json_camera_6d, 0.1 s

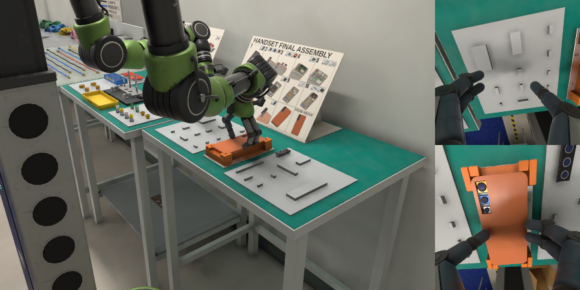R 67 -9 1165, 1 90 43, 60 34 -72, 53, tips 0 -36 133, 12 35 134, -12 35 134. L -40 -130 1322, 2 91 42, 37 39 -84, 78, tips 0 48 145, 12 -47 147, -12 -47 146. Base. Camera 527, -2 -90 -43
{"right": {"position": [0.067, -0.009, 1.165], "rotation": [0.798, -0.267, 0.540, 0.603, 0.341, -0.722], "gripper": 0.053, "thumb": [0.000, -0.036, 0.133], "index": [0.012, 0.035, 0.134], "middle": [-0.012, 0.035, 0.134]}, "left": {"position": [-0.040, -0.130, 1.322], "rotation": [0.930, -0.170, 0.327, 0.368, 0.388, -0.845], "gripper": 0.078, "thumb": [0.000, 0.048, 0.145], "index": [0.012, -0.047, 0.147], "middle": [-0.012, -0.047, 0.146]}, "base": [0.000, 0.000, 0.000]}

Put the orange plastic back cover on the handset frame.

{"right": {"position": [0.067, -0.010, 1.164], "rotation": [0.798, -0.268, 0.540, 0.603, 0.341, -0.722], "gripper": 0.059, "thumb": [0.000, -0.040, 0.138], "index": [0.012, 0.038, 0.138], "middle": [-0.012, 0.038, 0.138]}, "left": {"position": [-0.040, -0.130, 1.322], "rotation": [0.930, -0.170, 0.327, 0.368, 0.388, -0.845], "gripper": 0.077, "thumb": [0.000, 0.047, 0.145], "index": [0.012, -0.047, 0.147], "middle": [-0.012, -0.047, 0.147]}, "base": [0.000, 0.000, 0.000]}
